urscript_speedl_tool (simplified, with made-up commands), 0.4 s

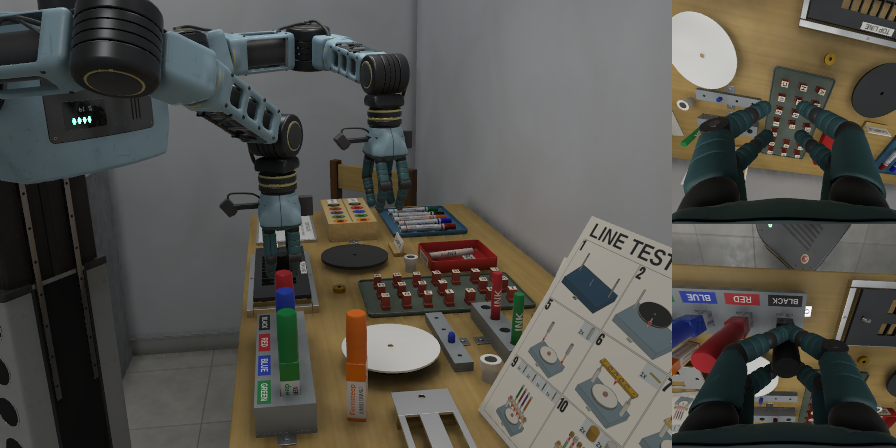R -95 351 910, 0 100 0, -16 0 99, 0, tips 19 0 127, 19 7 132, -19 5 132, -19 -1 126. L 82 271 1040, 1 100 0, -28 0 96, 26, tips 19 21 131, 19 -21 131, -19 -20 131, -19 20 131. Base. Camera 487, -1 29 96, 100 2 0

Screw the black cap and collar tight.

right: speedl(in_tool([-0.001, 0.000, -0.001, 0.00, 0.00, 0.00]), a=5)
right: rq_move(209)
right: set_thumb([0.000, -0.075, 0.035])
right: set_index([0.000, 0.106, 0.066])
right: set_middle([0.000, 0.105, 0.066])
right: set_ring([0.000, -0.096, 0.057])
left: speedl(in_tool([0.000, 0.000, 0.000, 0.00, 0.00, 0.00]), a=5)
left: rq_move(196)
left: set_thumb([0.000, 0.000, 0.000])
left: set_index([0.000, 0.000, 0.000])
left: set_middle([0.000, 0.000, 0.000])
left: set_ring([0.000, 0.000, 0.000])
set_base([0.000, 0.000, 0.000])
